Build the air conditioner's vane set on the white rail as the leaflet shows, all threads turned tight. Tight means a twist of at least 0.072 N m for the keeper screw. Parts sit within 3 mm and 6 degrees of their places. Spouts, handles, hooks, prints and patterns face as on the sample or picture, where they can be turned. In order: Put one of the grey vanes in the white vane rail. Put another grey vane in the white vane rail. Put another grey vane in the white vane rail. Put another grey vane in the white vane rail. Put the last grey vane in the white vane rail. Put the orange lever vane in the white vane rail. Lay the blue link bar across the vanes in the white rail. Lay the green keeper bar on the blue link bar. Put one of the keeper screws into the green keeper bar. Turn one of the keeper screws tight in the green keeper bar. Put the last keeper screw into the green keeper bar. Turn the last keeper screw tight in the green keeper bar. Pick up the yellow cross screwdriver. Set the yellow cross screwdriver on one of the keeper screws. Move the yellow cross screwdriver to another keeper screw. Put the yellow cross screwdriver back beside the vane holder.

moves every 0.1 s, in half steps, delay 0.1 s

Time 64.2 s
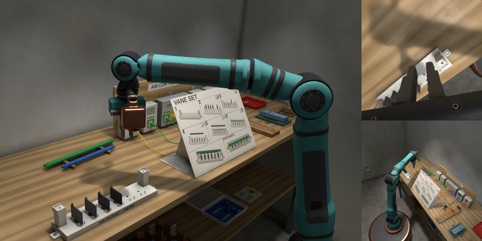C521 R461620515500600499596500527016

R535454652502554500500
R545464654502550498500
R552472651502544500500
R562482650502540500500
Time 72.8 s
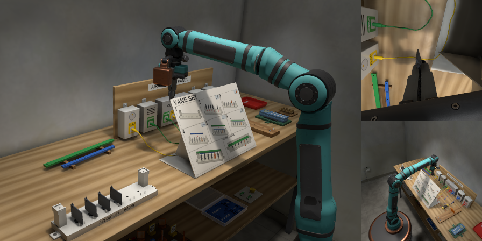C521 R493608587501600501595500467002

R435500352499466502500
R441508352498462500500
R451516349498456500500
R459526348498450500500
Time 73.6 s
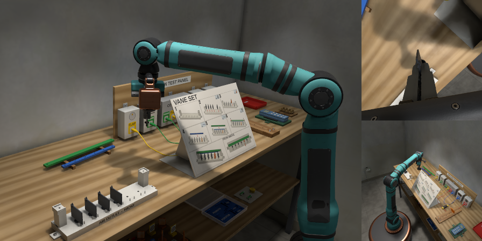C521 R474614533500600501598500520002

R499564353498434499500
R499568358497436501500
R499574376497444501500
R499580402497456501500
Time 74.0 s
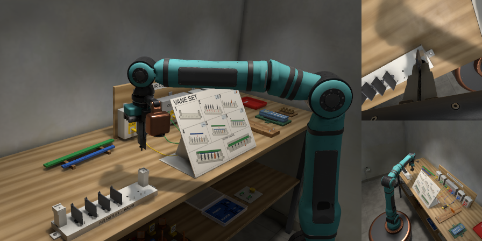C521 R473626506500600501582499557002

R501586436497470500500
R500586462500482500500
R503570483500492500500
R502552493
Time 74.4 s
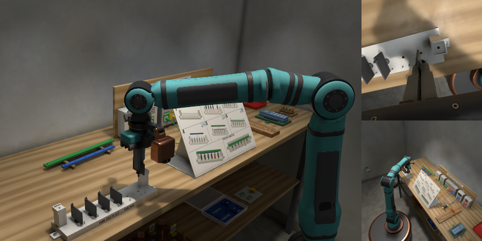C521 R472641493500600500568500573002

R501526499
hold
R503500500
hold
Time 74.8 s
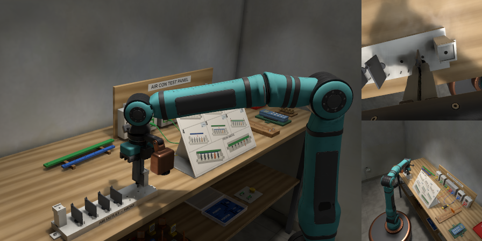C521 R472648492500600500567500574002

hold
hold
hold
R504496502
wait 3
R503510500
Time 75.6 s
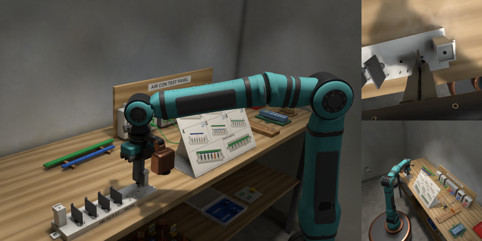C521 R473648492500600500567500574002

R504522502
R504528502
R503526500
R501522499
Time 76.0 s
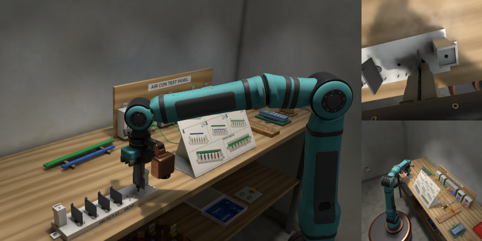C521 R473653492500600500567500574002

R503520500
hold
R503504500
hold
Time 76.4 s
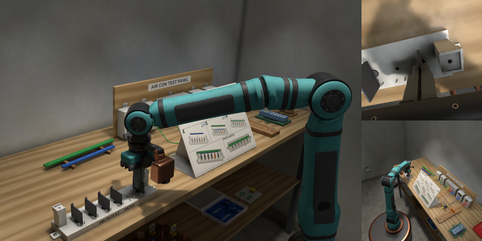C521 R473656492500600500567500574002

hold
R503498500500498500514
hold
hold
hold
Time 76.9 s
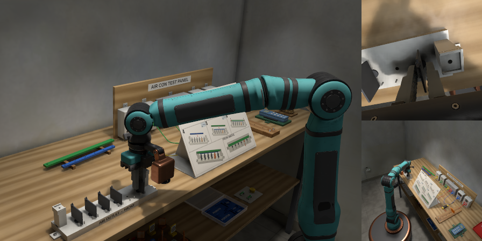C521 R473656492500600500567500574016

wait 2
R503482500
R501462501
R501432501
R502408509500502500500
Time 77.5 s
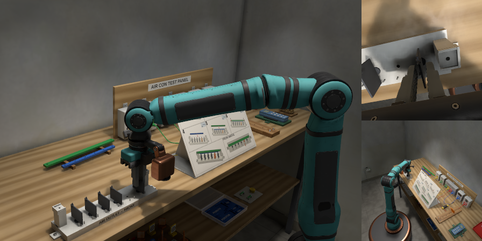C521 R473652492500600500567500574016

R501392528500506500500
R498388555500510500500
R496394590500516500500
R496402617500522500500
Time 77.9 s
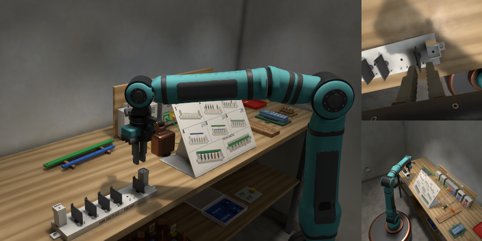C521 R472634499501600500570500572016

R497408636501524501500
R501414643501526501500
R510424648502528501500
R523434651500530500500
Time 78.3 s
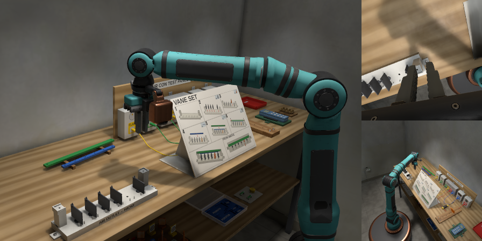C521 R471618522500600499580500561016

R537444653501532498500
R548452653503534499500
R559464653503536499500
R565472653502536501500
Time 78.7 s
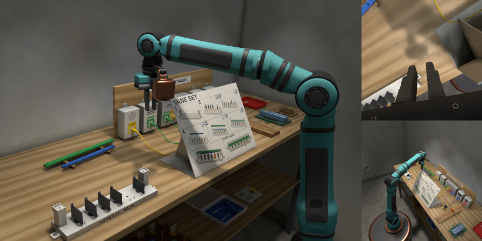C521 R477608550500600499590500543016

R573478651502536501500
R578482650503534499500
R581488648503536499500
R583492648502536499500
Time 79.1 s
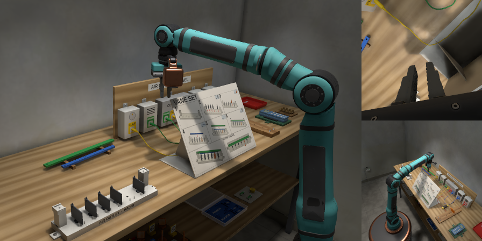C521 R490604576500600499597500523016

R586496646502536500500
R590498645502536500500
R592500641502536500500
R593502641502536498500
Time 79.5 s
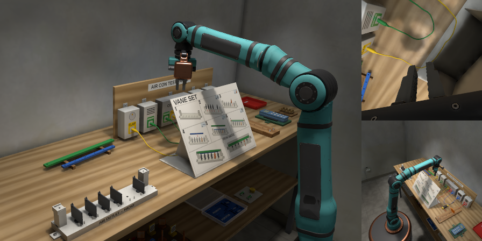C521 R505604602499600499600501501016

R595506640502536498500
R599512637500536498500
R602516632500536500500
R604520631502536500500
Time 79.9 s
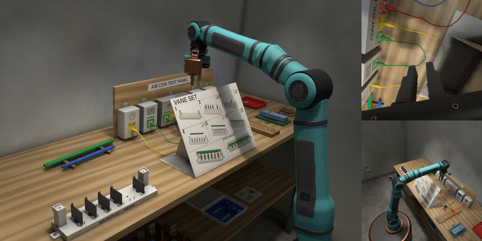C521 R522605627500600499598500478016

R608526626502536500500
R613532620501534497504
R617542612501534497500
R623552602502532499500
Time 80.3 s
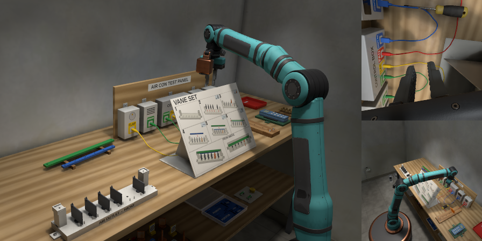C521 R541610650499600499591500458020

R625566585502530499500
R630574572502528499500
R628584562502526499500
R625590555502524499500
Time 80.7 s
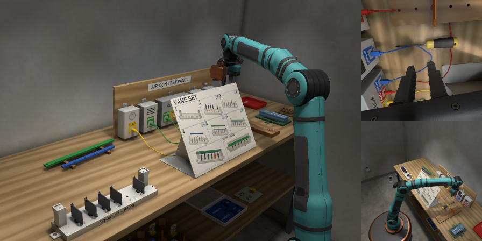C521 R563622665499600499581500442020

R606590545502520499500
R587584535502518499500
R556570523
R532552512501506499500
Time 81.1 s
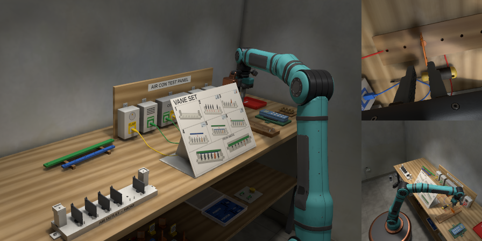C521 R582638674499600500573500432020

R511528503
hold
hold
hold
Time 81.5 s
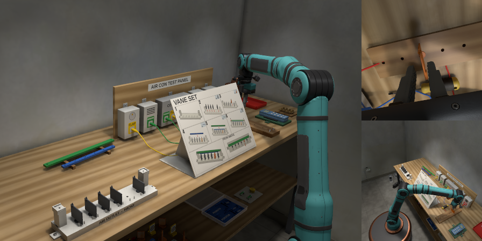C521 R584643675500600500572500431020

hold
hold
R499498496
hold
R497496494
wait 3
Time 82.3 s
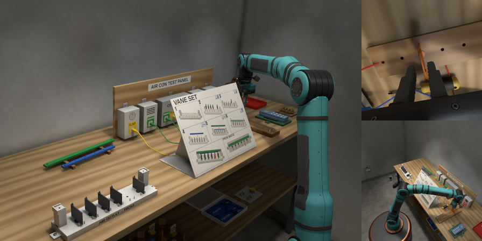C521 R584643674500600500572500431020

R500512500
R500530500
R499550499
R500556497
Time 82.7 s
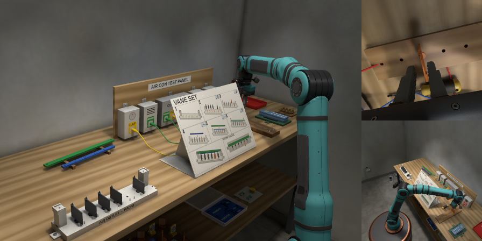C521 R584647675500600500572500431020

R502548496
R500534497
R500516497
hold
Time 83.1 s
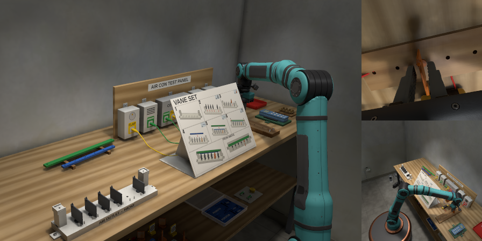C521 R584655675500600500572500431020

hold
R500498497500502500480
hold
hold
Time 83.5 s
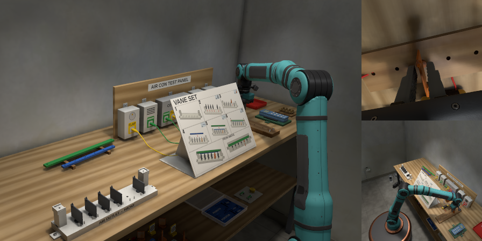C521 R584656675500600500572500431007

R500496497
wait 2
R500482497
R500462497
R499430496
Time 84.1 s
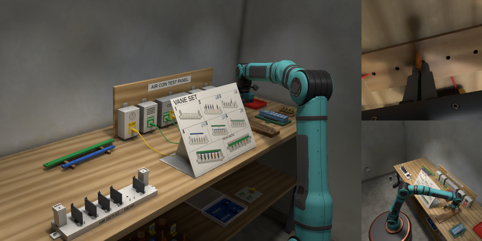C521 R584655675500600500572500430002

R494406494500498500500
R480392488500496500500
R464388482500492500500
R433392467500488500500
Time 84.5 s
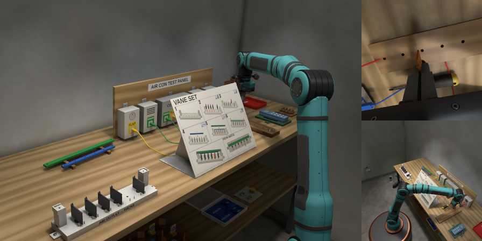C521 R582638674500600500573500432002

R407396455500482500500
R384404445500478500500
R376410439500476500500
R375420430500476500500
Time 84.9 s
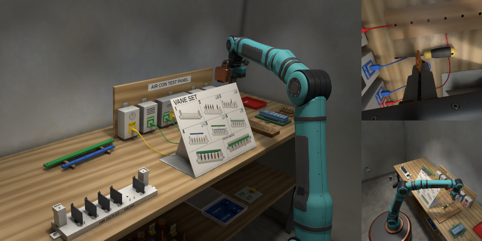C521 R565620666500600500580500440002

R376428419500474500500
R378438406500472500500
R383446395498470501500
R388456386499468503500
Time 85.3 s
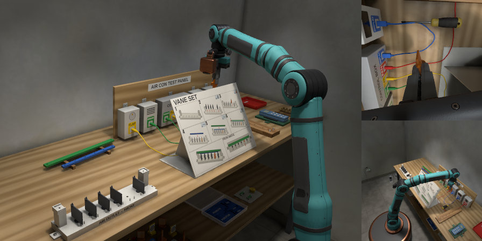C521 R542608652501600500589499454002

R392464379499468503500
R396474372500466500500
R399478369500466500500
R403484367498466501500
